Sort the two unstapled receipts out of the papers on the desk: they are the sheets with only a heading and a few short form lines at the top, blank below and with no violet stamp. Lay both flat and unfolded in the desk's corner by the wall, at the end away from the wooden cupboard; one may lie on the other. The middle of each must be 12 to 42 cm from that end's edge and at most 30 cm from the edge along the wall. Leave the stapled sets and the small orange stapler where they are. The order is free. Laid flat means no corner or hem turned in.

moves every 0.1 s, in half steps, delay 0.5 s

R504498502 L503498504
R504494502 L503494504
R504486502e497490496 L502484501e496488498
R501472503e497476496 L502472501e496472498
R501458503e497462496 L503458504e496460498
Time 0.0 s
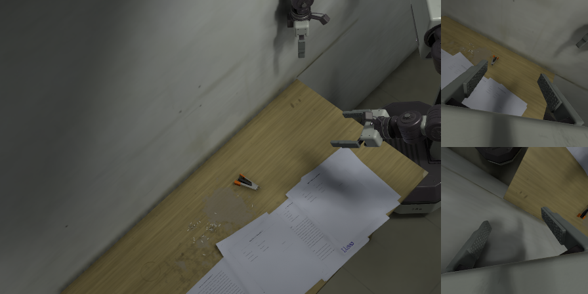C560 R527903581500600500498500400104e582812620 L549893486420550534542505591104e668860452

R503448504e500456496 L503448504e496454498
R504440502e503452495 L503438504e496452498
R504446502e500454496 L504444502e496452498
R501450503e500456496 L503448504e496452498
R501452503e497458496 L502452501e496454498
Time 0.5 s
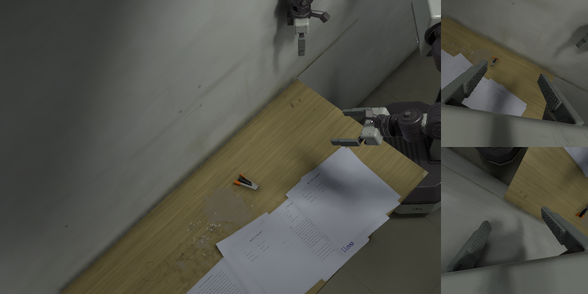C560 R527899581500600500498500400104e582810620 L549890486420550535542505591104e668857452

R501452503e498458495 L501454503e496456498
R504454502e497458496 L501454503e496456498
R504454502e498456495 L503452504e498454499
R504452502e497456496 L504450502e498454499
R503452504e498456495 L504450502e498454499
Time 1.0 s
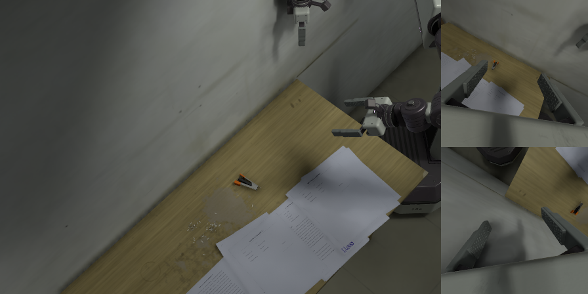C560 R527886581500600500498500400104e582797620 L549876486420550534542505591104e668845452

R503454504e497458496 L503454504e496454498
R503456504e497458496 L503456504e496456498
R502462501e493462497 L503462504e496456498
R502474501e493472497 L502472501e496466498
hold
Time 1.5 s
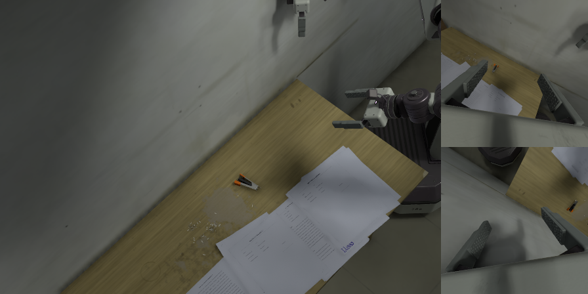C560 R527874581500600500498500400104e582786620 L549864486420550534542505591104e668834452

hold
hold
L503496504
hold
hold
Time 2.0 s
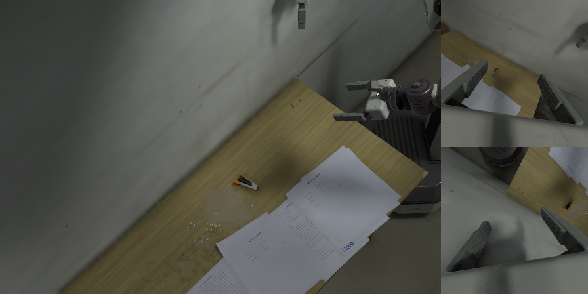C560 R527866581500600500498500400104e581775621 L549856486420550535542505591104e668823452

L504508502500496500500
R503498504 L507526499501492498493
L511552496501484494500
L513576495502476492488
L516596494503472490500
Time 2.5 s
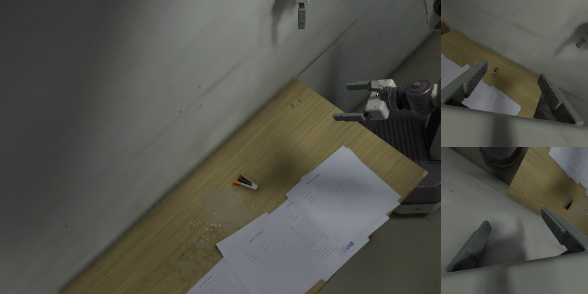C560 R527866581500600500498500400104e581775620 L549856486420550535542505591104e668822452

L519606494503468490494
L520610492503466488500
L521612493502466487493
L522612491502466487500
L521612493503466488494
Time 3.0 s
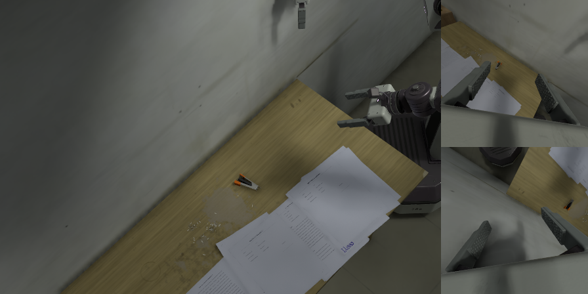C560 R527866581500600500498500400104e581775621 L550868485419553525530502595092e669823453

L521614493503466488500
L523612493503466488494
L524614492502466487500
L524610492502466487494
L524610492501468489500
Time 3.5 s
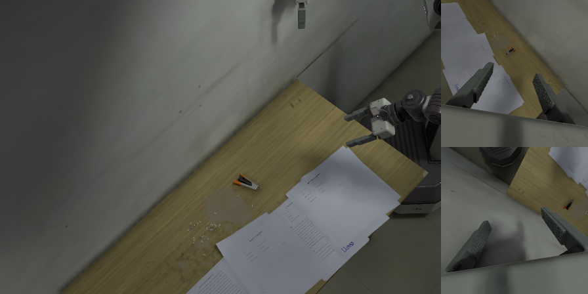C560 R527866581500600500498500400104e581775621 L555897483421561503502498600079e663827450

L526612493501466489493
L528612493502466487500e396580517
L527612495503466488494e417584524
L526608497503466490500
L523602498503468490500
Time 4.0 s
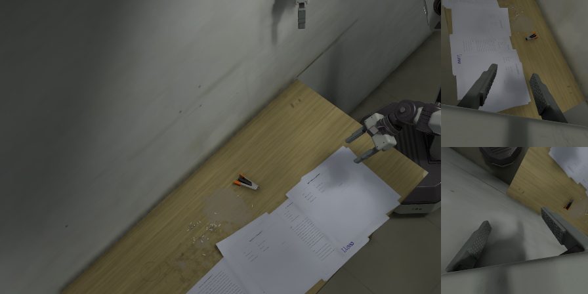C560 R527866581500600500498500400104e581775621 L560925480430569482472496596065e644838446

L521582499502474492500
L518560500501480494500
L514536503502488496500
L510514503501494498497
hold
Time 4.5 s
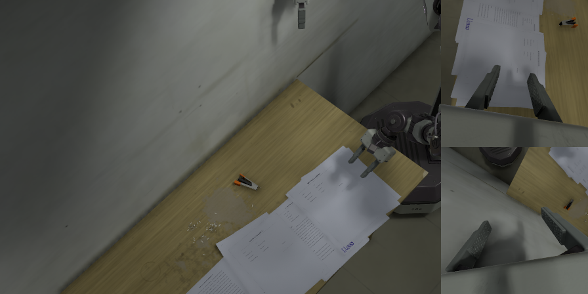C560 R527866581500600500498500400104e582775621 L566954478445576466446498584054e621858450

hold
hold
hold
hold
hold
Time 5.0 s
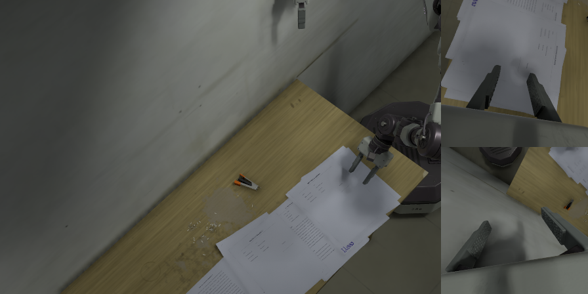C560 R527866581500600500498500400104e582775621 L568965477452578460436500577051e614865454

hold
L507498503
L507496503
L507496503
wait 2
L500514500500502500500
L497530496
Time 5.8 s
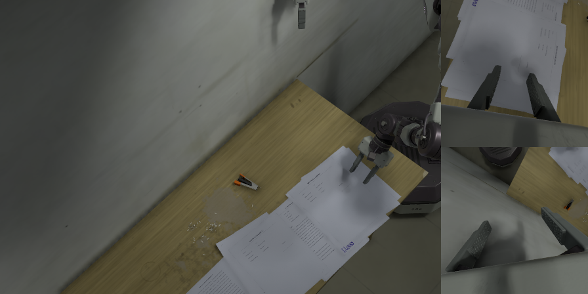C560 R527866581500600500498500400104e582775621 L568965478452578460436500577051e614865454

L494546495
L494552495500502500500
L496546498e478526518
L502532501
L501516503
hold
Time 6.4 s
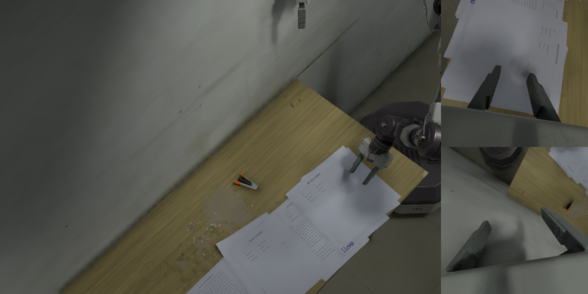C560 R527866581500600500498500400104e582775621 L568968477452578461436500577051e614866454

hold
hold
L504500502
L504502502
L504506502
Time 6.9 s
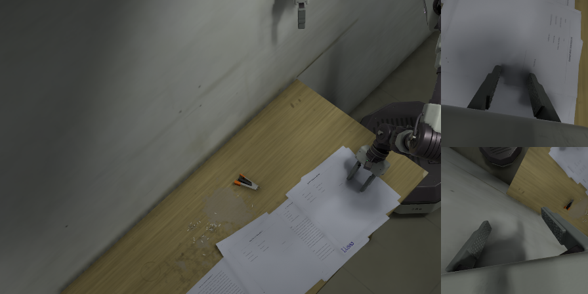C560 R527866581500600500498500400104e582775621 L566978476452578461437500578051e610871458

L504508502
hold
hold
hold
L504510502501500498490
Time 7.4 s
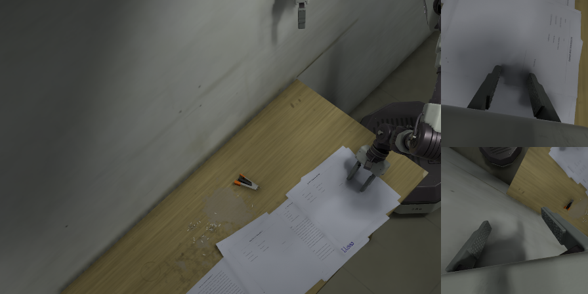C560 R527866581500600500498500400104e581775620 L566978476452578461437500578051e610871458

L502510501501500498490
L503512499501502498490
L503512499501502498490
L503510499501500498490
L500510500501500498490
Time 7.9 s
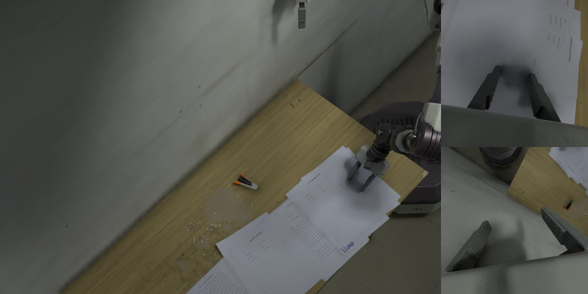C560 R527866581500600500498500400104e581775620 L566978476451578461437500578051e610872458

L500510500500502500490
L502508501500502500490
L502508501501500498490
L500508500501500498490
L503506499501500498493
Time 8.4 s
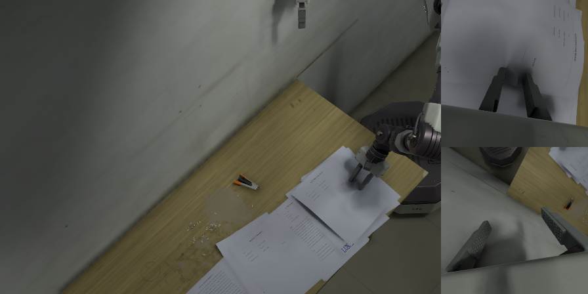C560 R527866581500600500498500400104e581775620 L566979476452578460437500577032e610872458

L504502500500500500495
L504492500
L506476501
L504450502
L501428503500502500500
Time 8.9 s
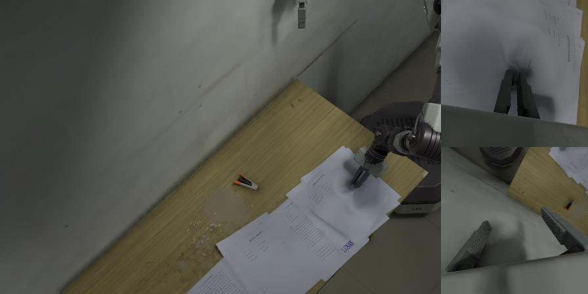C560 R527866581500600500498500400104e581775620 L565979476452578461437500578010e610872458

L494412508500506500500
L489406513500508500500
L485410517500512500500
L483422516499514502500
L484442515499512502500
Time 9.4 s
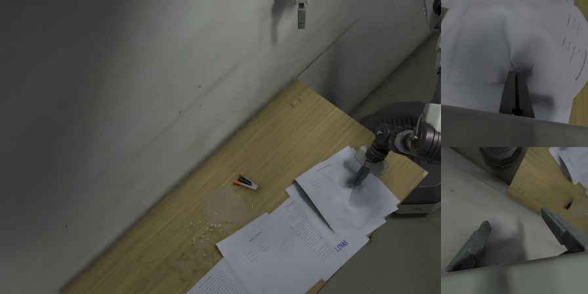C560 R527866581500600500498500400104e582775620 L566975475452578461437500577002e611869456

L488460512500510500500
L494478508
hold
L503500504
hold
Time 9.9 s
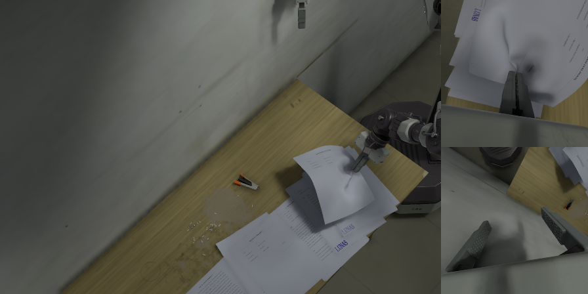C560 R527866581500600500498500400104e582775621 L562953478449578465443500582002e619856450

hold
hold
hold
hold
L502500501
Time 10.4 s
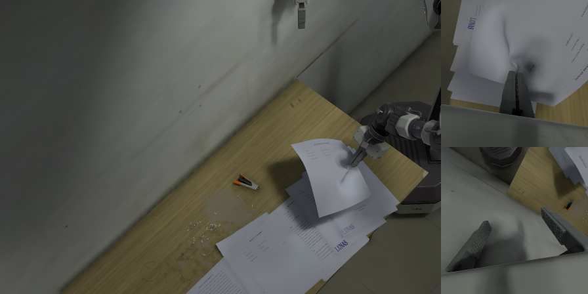C560 R527866581500600500498500400104e582775621 L560948480447578467447500585002e620853449

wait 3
L496500509500506500500
L486498515500514500500
L475498524499522502500
L467496531499530502500
L462496537499536502500
L457494539499540502500
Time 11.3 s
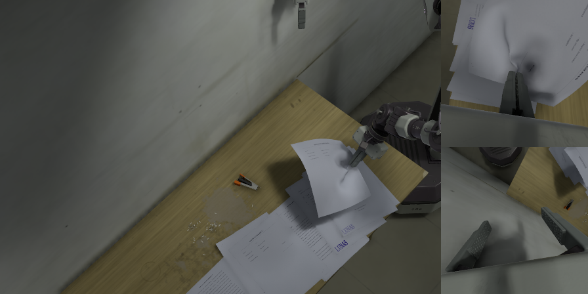C560 R527866581500600500498500400104e582775621 L560949480447578467447500585002e620853449

L458496542501540503500
L458496542501540503500
L459496543502540501500
L460496541500538500500
L460496541499538502500
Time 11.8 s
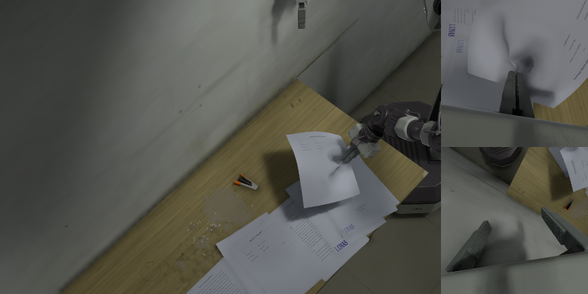C560 R527866581500600500498500400104e582775621 L553948485441578478465500594002e619854450

L462496542499540502500e471498508
L462496542502540501500
L463496540502540501500
L465498541500540500500
L463496540499540502500
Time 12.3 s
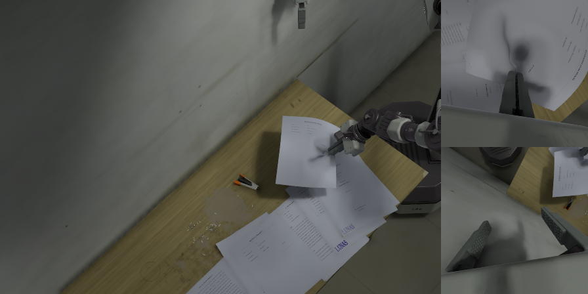C560 R527866581500600500498500400104e582775621 L542948495437578500499500600002e616854450

L463498540499538502500
L466500539500538500500
L468508538500540500500
L471518533500538500500
L479542525499534502500
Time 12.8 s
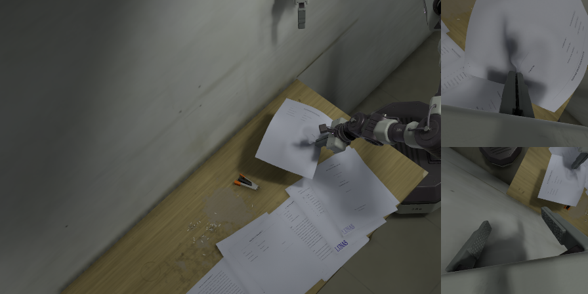C560 R527866581500600500498500400104e582775621 L532948505440577521533500594002e610854452

L488564516499528502500
L501580503500518500500
L511582492
L517578488
L515568487
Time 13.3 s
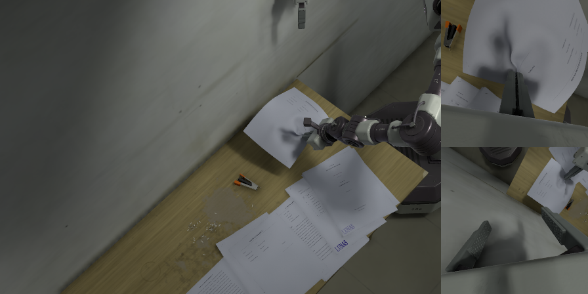C560 R527866581500600500498500400104e582775621 L523950514450577540563500578002e600856457

L512554490
L510542494499498502536
L505522498
hold
hold
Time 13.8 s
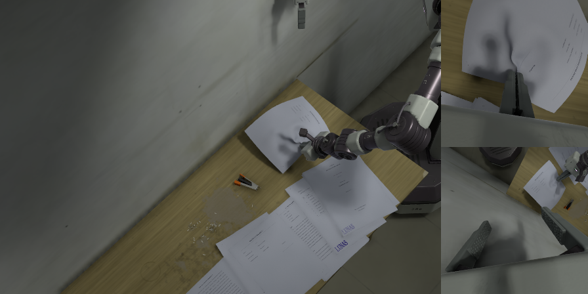C560 R527866581500600500498500400104e582775621 L523969515456577547573500568002e594867464

hold
hold
hold
hold
hold
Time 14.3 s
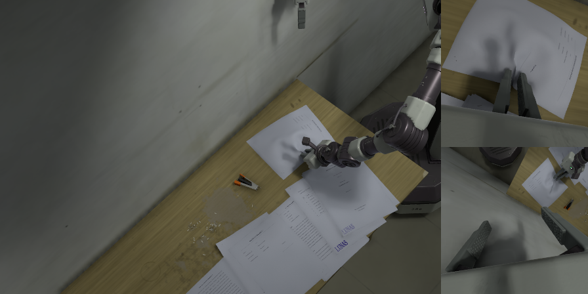C560 R527866581500600500498500400104e582775621 L524978513455576547572500569018e594873467

hold
hold
hold
L502496501
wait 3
L505480498500496500500
L509462491500488500503e512472479
L510442474500478500500e526458466
L513438460499470502503
L504450442501464503500
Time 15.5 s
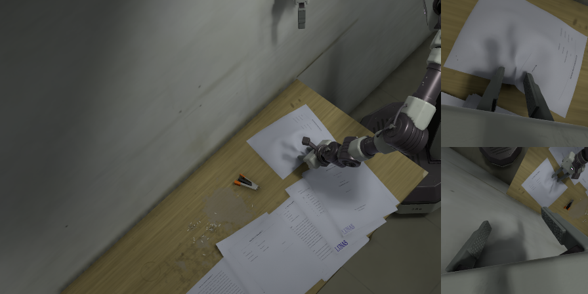C560 R527866581500600500498500400104e582775621 L524978513455576546572501569038e594873466

L496470429501462503500
L489490421502460501500
L485498417499460502503
L484500414499460502500
L486500415499460502500
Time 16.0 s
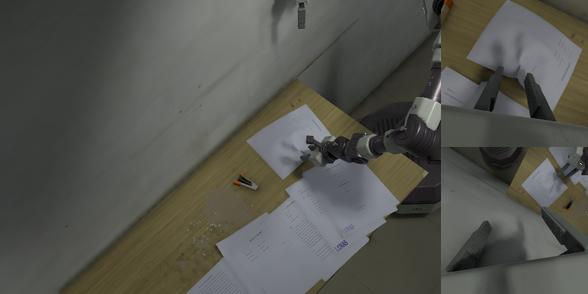C560 R527866581500600500498500400104e582775621 L526967506447576538560501580042e599865460

L489500412499460502500
L489500417501460503500
L488500414501460503500
L487500416499460502503
L487500416499460502500e488504507
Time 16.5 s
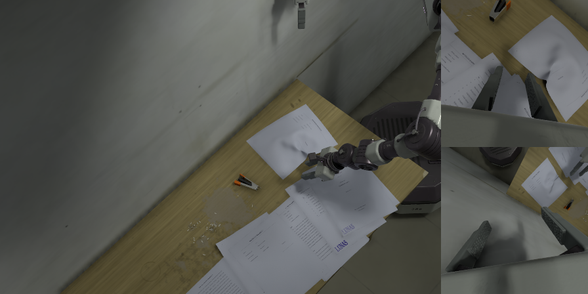C560 R527866581500600500498500400104e582775621 L522965486437575518529501596045e606863456

L490498415499460502503
L490498415499460502500
L493500414499460502500
L493500414499460502500
L494500417499460502500
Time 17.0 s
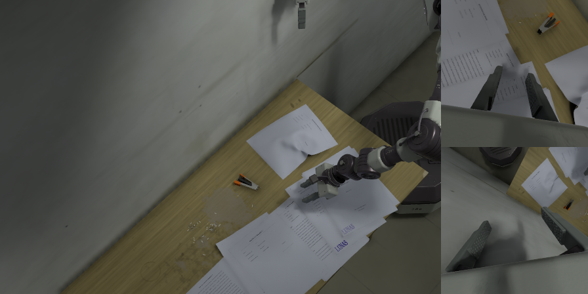C560 R527866581500600500498500400104e582775621 L519966464433574496494501600048e608864456

L494500421499462502500
L495498427500464500503
L497498443500472500500
L498496459497478501500
L501498480
